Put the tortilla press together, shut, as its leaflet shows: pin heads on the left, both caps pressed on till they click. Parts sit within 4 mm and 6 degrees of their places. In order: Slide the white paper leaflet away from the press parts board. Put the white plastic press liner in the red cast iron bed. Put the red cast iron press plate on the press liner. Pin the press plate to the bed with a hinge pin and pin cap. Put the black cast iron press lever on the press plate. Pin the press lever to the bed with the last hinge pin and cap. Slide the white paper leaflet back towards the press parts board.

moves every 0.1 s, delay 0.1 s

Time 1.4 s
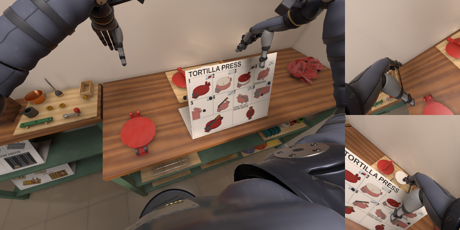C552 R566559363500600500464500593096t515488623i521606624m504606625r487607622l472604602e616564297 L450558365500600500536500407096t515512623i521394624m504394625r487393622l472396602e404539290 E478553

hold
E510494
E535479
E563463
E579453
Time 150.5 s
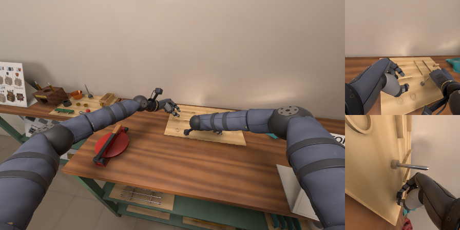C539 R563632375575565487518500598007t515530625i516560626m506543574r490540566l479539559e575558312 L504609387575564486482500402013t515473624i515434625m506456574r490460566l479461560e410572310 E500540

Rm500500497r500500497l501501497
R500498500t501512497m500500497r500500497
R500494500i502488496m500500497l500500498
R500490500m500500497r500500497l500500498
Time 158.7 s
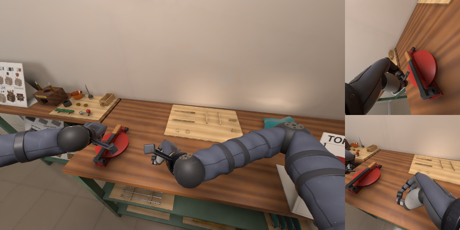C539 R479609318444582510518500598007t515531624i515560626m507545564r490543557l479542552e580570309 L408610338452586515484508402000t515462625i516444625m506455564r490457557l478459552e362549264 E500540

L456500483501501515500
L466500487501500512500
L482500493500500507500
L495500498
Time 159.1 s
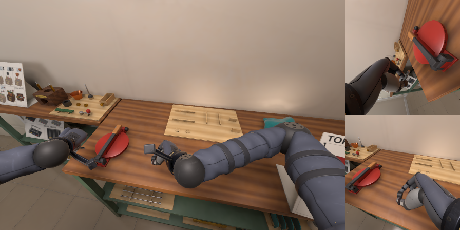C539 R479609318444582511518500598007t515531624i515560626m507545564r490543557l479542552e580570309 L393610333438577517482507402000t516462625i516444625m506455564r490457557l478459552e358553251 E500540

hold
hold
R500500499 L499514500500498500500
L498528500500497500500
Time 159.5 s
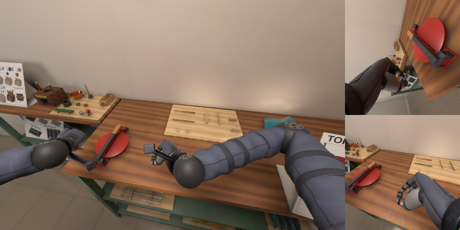C539 R479609318444582511518500598007t515531624i515560626m507545564r490543557l479542552e579570309 L392612333437576516483507402000t516462625i516444625m506455564r490457557l478459552e358553252 E500540

L500532500500498500500t501493497
L502530501
L503524500501499500500
L504516499
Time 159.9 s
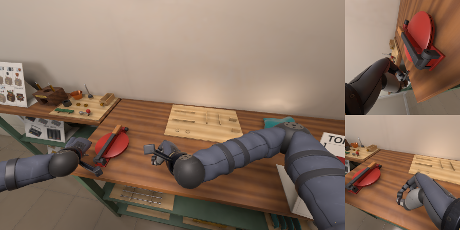C539 R479609318444582511518500598007t515531624i515560626m507545564r490543557l479542552e579570309 L393625333437576515486507401000t516462624i516444625m506455564r490457557l478459552e360555258 E500540

L503510498
L502506499
Rt501507498
hold
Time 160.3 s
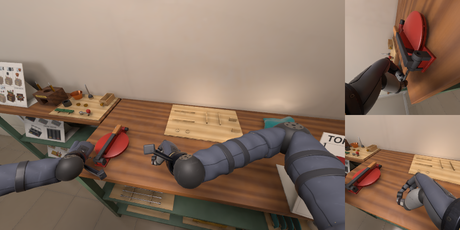C539 R479609318444582511518500598007t515531624i515560626m507545564r490543557l479542552e579570309 L394629332437576515486508401000t516462624i516444625m506455564r490457557l478459552e360556261 E500540

hold
L501500499499502500500
L502501499499505500500
L503501498500505501500
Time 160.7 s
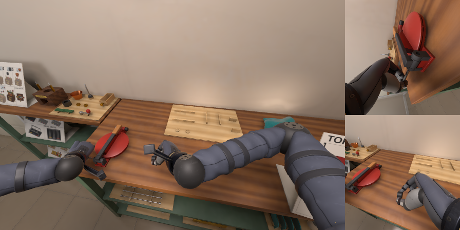C539 R479609318444582511518500598007t515531624i515560626m507545564r490543557l479542552e579570309 L394629332437576516483507402000t516462624i516444625m506455564r490457557l478459552e360556259 E500540

L505500498
L506500499
L506500500
L506499499
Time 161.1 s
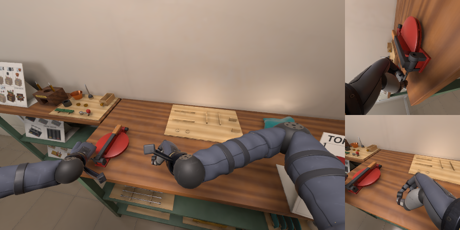C539 R479609318444582511518500598007t515531624i515560626m507545564r490543557l479542552e579570309 L396629332437576518480507402000t516462624i516444625m506455564r490457557l478459552e360556261 E500540

L506499498
L506500499
L505500499
L505500499
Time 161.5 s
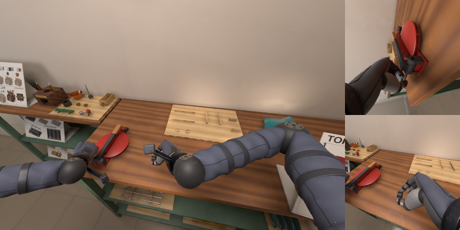C539 R479609318444582511518500598007t515531624i515560626m507545564r490543557l479542552e579570309 L399629331437576518481507402000t516462624i516444625m506455564r490457557l478459552e361557263 E500540

L506500499
L506499499
L505499499
Rt502507498 L505500499
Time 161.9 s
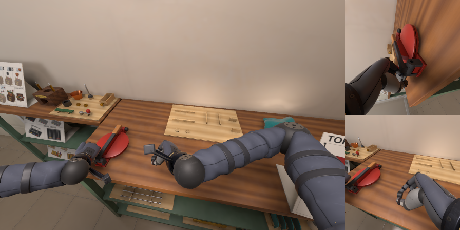C539 R479609318444582511518500598007t515531624i515560626m507545564r490543557l479542552e579570309 L401629331437576518481507402000t516462624i516444625m506455564r490457557l478459552e362557265 E500540

L506500499
L506500499
L506500499
L506499499
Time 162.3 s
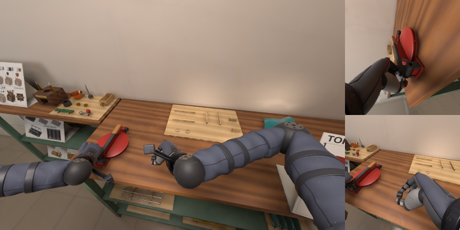C539 R479609318444582511518500598007t516531624i515560626m507545564r490543557l479542552e579570309 L403629330437576518481507402000t515462624i516444625m506455564r490457557l478459552e363558267 E500540

L504499499
L502500499
hold
hold
Lt500495499i501505499
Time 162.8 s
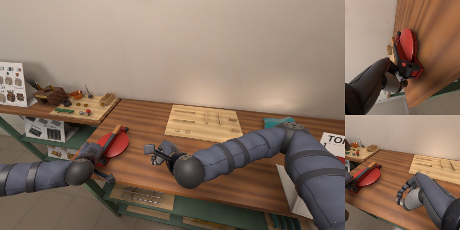C539 R479609318444582511518500598007t516531624i515560626m507545564r490543557l479542552e579570309 L404629330437576518481507402000t515462624i516444625m506455564r490457557l478459552e363558267 E500540

Lt500499500i500501500
Lt500501500i500499500
Rt499507499i501491497 Lt501502500i500498500
Lt501504500i500497500
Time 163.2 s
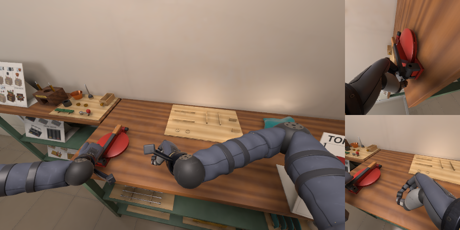C539 R479609318444582511518500598007t516531624i515560626m507545564r490543557l479542552e579570309 L404629330437576518481507402000t515463624i516442626m506455564r490457557l478459552e363558267 E500540

Lt500505500i499495500m500500501
Lt499511500i499487499m500501505r500502503l500501502
Li499486499m500500504r500503504l501503503
Lt500507500i500487499m500501507r500503504l501502504
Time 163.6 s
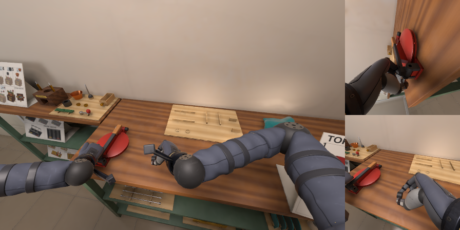C539 R479609318444582511518500598007t515530625i516559625m507545564r490543557l479542552e579570309 L404629330437576518481507402011t515471624i515434625m507456567r490459559l478459553e363558267 E500540

Lr500500506
L499500501499500499500m500501505r500499504l500500502
L494499501498500495500t500501500r500499503l500500502
Rt502508498i501493498 L487498502498500490500i500501501r500500502
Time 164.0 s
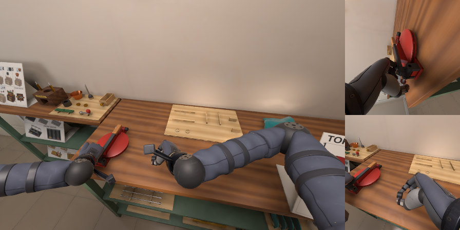C539 R479609318444582511518500598007t515530625i516559625m507545564r490543557l479542552e579570309 L404629330438576517481506402020t515475624i515425624m507456573r490460564l479461557e363558267 E500540

L482498503497500486500i500504501l500500502
L480498503496500484500i500505501
L483497503496500483500
L487497502497501484500i500503500
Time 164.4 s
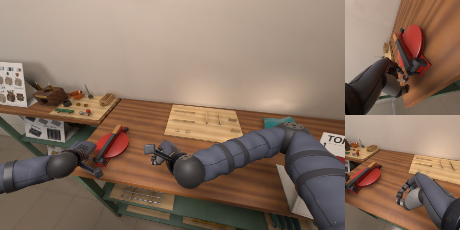C539 R479609318444582511518500598007t516530625i516560626m507545564r490543557l479542552e579570309 L397629332456589512482505402019t515476624i515428625m507457574r490460566l478461559e358555250 E500540

L493498502499501491500
L498499501500500497500
hold
hold
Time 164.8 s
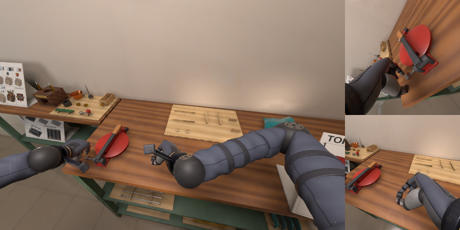C539 R479609318444582511518500598007t516530625i516560626m507545564r490543557l479542552e579570309 L395628332468594511482505402018t515476624i515430625m507457574r490460566l478461559e357555245 E500540

R485505502500501501500t500510497i501490497 L498497497498500493500t500496500i500505500
R469510505500501502500t500512497i502488496m500500499 L496495496497500486500
R459513506501500502500e462512507 L494496498496500483500i500505500
R456514506501500503500r500500499l500500499e460511505 L495499500496500482500t500496500i500505500
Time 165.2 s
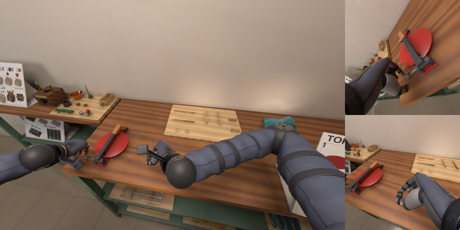C539 R470612320442581511519500598006t516531625i516560626m507545564r490543557l479542552e568574311 L394627331481598507483504402013t515473624i515434626m507457574r490460566l478461559e356555239 E500540

R455514507500501503500e459513502 L499499501496500482500i500505500
R456514507500501503500e460512500 L502500500496501482500t500496500i500506500
R456515507501500503500e461513497 L504500499496501483500t500497500i501506500
R456515506501500503500e462515494 L504501499496500483500t500496500i501506500
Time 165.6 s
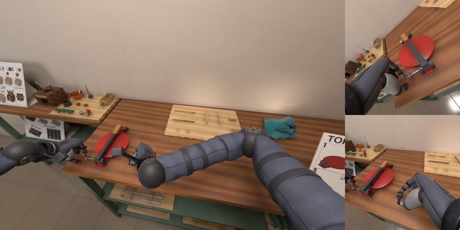C539 R450618323439578512519500598006t515531625i516560626m507545563r490543556l478542551e550580311 L395627331508600501482502402006t515469624i516440626m507457574r490460566l478461559e356555237 E500540

R459516506501501503500e466522489 L505502499496500482500t500496500i501506500
R464516506e471529484 L506502499496500482500t500496500i501506500
R473514505500500501500e478528483 L506501499496500482500t500496500i501505499
R481512503e484523485 L506501499497500483500t499496500i500504499
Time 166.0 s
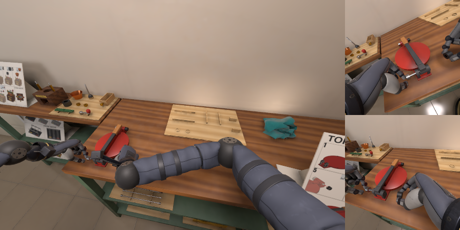C539 R433625325437577512520500598006t515531625i516560626m507545563r490543556l478542551e537590306 L398627330534594495483501401000t515465624i517447626m507457574r490460566l478461559e356555238 E500540

R489508502e490517488 L507501499498500487500t500496500
R494504501e495511492 L508500499498500492500t500496500
L507500499t500495500
R500500500 L505500499t500498499
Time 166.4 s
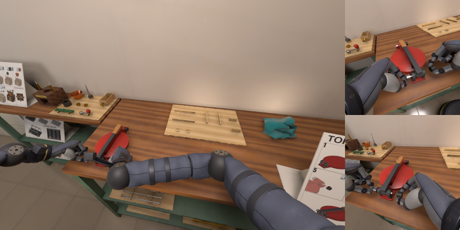C539 R428628326437576512519500598006t515531625i516560626m507545563r490543556l478542551e534596302 L402627330549587491483500401000t515461625i517448626m507457574r490460566l478461559e356555239 E500540

R500500500 L503500499t501495498i501506498m500500499r500500498l501500499
Lm500500497r500500497l501499498
Ll501500497
Lm500500497r500500497l500500498
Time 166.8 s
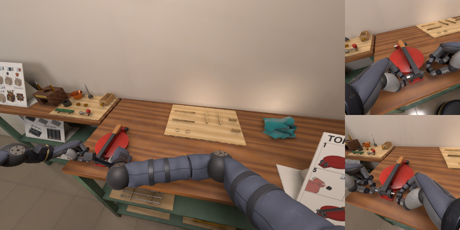C539 R428629327437576513520500598006t515531625i516560626m507545563r490543556l478542551e534596302 L402627330549587491483500401000t515460624i517449625m507457572r490460564l479461558e356555239 E500540

Lm500500497r500499498l500500498
Lr500499498
R501500500 Ll500499499
L502500500m500500499
R501500499
L501499499500501499500t500496499i501504499
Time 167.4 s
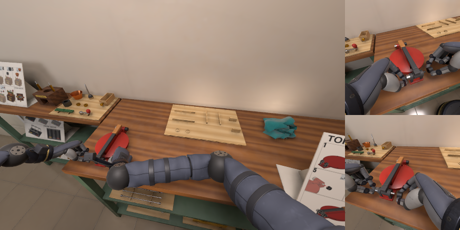C539 R428629326437576512520500598006t515531625i516560626m507545563r490543556l478542551e534596302 L403628330549587491483500401000t515460624i517449625m507456568r490459561l479460555e356555239 E500540

hold
L502500500500500500500
Rt502512497 Lr500500499
R499500500
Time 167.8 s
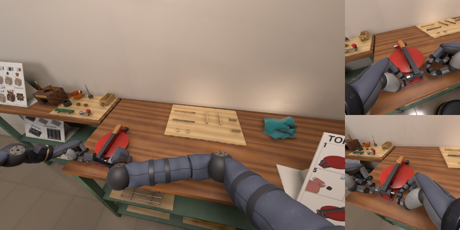C539 R428629326437576512520500598006t515531625i516560626m507545563r490543556l478542551e534596302 L403627330549587491483500402000t515461624i517450625m507456568r490459561l479460555e356555239 E500540

R497500500500501500500
R495500501
R495500501 Li501503499
R496500501
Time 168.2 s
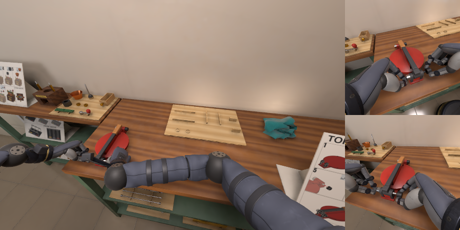C539 R426629327437576513520500598006t516531625i516560626m507545563r490543556l478542551e532596301 L403628330549587491483500402000t515461624i517450625m507456568r490459560l479460555e357555239 E500540

R496499500
R496499500 Lt500496498i500501499
R497499500 L502499499t500497499m500500501r500500501l500500501
R497499500 Lm500500502r500500502
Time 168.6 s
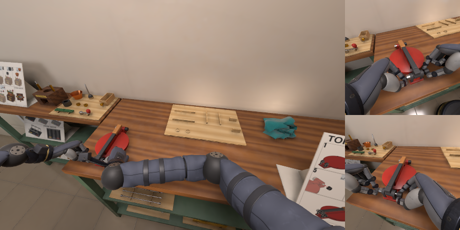C539 R424629327437576513520500598006t516531625i516560626m507545563r490543556l478542551e530596301 L403628330549587491483500402000t515462624i517450625m507456568r490459561l478460555e357555239 E500540

R498500500 Lt500496499
hold
hold
R501499500 Ll501501501
Li501500500m500500501
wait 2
R500499500t500509498i502490497
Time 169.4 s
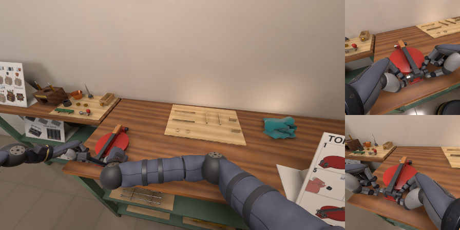C539 R424629327437576513520500598006t516531625i516560626m507545563r490543556l478542551e530595301 L402628330549587491483500402000t515462624i518451625m507457571r490459563l479461557e357555239 E500540

Rt500504499i501496499 Lt500496499
Rt500499500i500501500 Li500499500
Rt500498500i499502500
R505500499t500497500i499503500 Lt500497499r500500501
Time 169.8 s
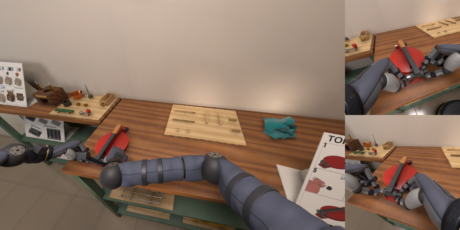C539 R424629327437576513520500598008t516530625i516561626m507545563r490543556l478542551e529595301 L402628330549587491483500402000t515462624i518450625m507456571r490459563l479461557e356555239 E500540

R510500498t500496500i499504500
R513499497500499498500t500496500i500506500m500499504r500498503l500499501
R512498496499498496500t500499500r500498506l501498505
R507498497m500498505r500498506l500498504
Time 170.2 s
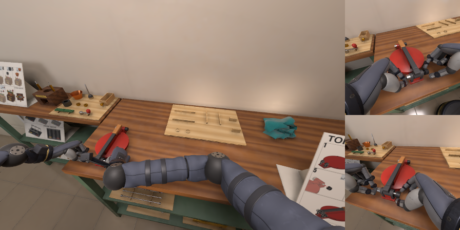C539 R427629326438578512519500598015t516525625i515566626m507544565r490541557l478541551e533596302 L402628330549587491483500402000t515462624i518450625m507456571r490459563l479461557e356555239 E500540

R503499499m500500506r500500503l501499506
Rr500500502
Ri500499500m499501504r500500502l501500504
Rl500500502
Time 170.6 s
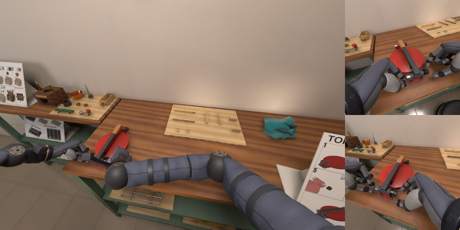C539 R429628326439579511519500598015t516526625i515568626m507543572r490540563l479539558e534596302 L402628330549587491483500402000t515462624i518450625m507456571r490459563l479461557e357555239 E500540

Rm500500502r500500502 Lr500500499
Rm500500502r500500502
Rr500500502
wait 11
R501498498500500498500t499507500i500493500
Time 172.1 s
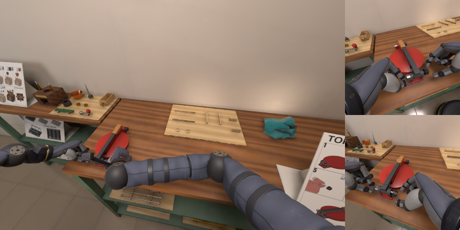C539 R429628326439579511519500598014t516526625i515567626m506544574r490540566l478539559e534596302 L402628330549587491483500402000t515462624i518450625m507456571r491459563l479461557e357555239 E500540

R500497496500499496500e495493503
Ri500493499
Rt500506499i501493499
R500500500t500506500i501494500
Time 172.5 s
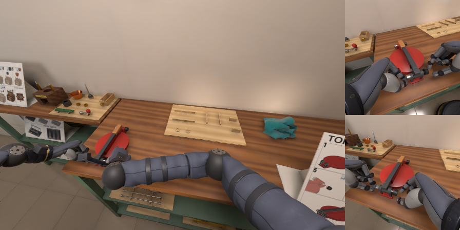C539 R429628325442581511518500598003t515533625i516559625m506544574r490540566l478539559e532594303 L403627330549587491483500402000t515462624i518450625m507456571r491459563l479461557e357555239 E500540

hold
Rt500505500i500495500
Rt500506500i500495500
R500500499t500505499i500495499
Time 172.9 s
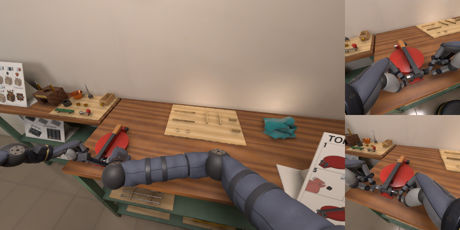C539 R428628325442581511518500598000t515540625i516554626m506544574r490540566l478539559e532594302 L402627330549587491483500402000t515462624i518450625m507456571r491459563l479461557e357555239 E500540

Rt501509497i502491497m500500497r500500498l501500499
R499499500t501512496i502488496r500500497l501500497
R498499501t500504499i500499500m500500497
R497499501i499501500m500500498 L503499499
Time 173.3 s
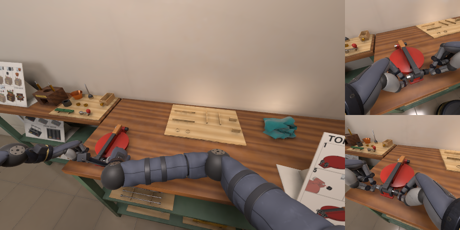C539 R428628325442581511518500598000t515540625i517550625m506544571r490540563l479539557e531594302 L402627330549587491483500402000t515462624i518450625m507456571r491459563l479461557e356555239 E500540

R497500500i501500500m500500501r500500501l500500501 L504499499
R497500500t501506498i501497499m500500501r500500501l500500501 L506499499
R496499500t500504499i500499500 L507499499
R494499500m500500501r500500501l500500501 L508500498t500497498
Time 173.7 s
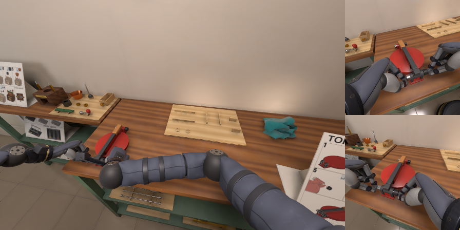C539 R427628325443581511518500598000t514540625i517551625m506544572r490540564l479539557e530594302 L403627330549587492483500401000t514462624i517451625m507456571r491459563l479461557e356555239 E500540

R492499500 L509500498
R492499499t501506498i501496499r500501500 Lt501496498i501499500m500500499
R492499499t501510497i501493498m500500499r500501499l500500499 L510500498t501495499i501500500l500499499
Rt502513495i502490496m500500497r500500497l500500498 Lm500500498r499500499
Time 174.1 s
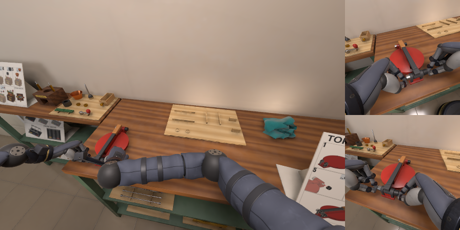C539 R426628326443582511519500598000t514540625i517551625m506544573r490541564l479539558e529593302 L402627330548587492484500401000t515462624i517451625m507456570r491459563l479461557e356555239 E500540

Rt502512496r500500497 Lr499500498l500499498
Rt502514496i502489496m500500497r500500497l501501498
R491499499i502487495m500500497r500500497l501501498 Lm500500499
Rt502514495m500500497l501501498 Lt500496498
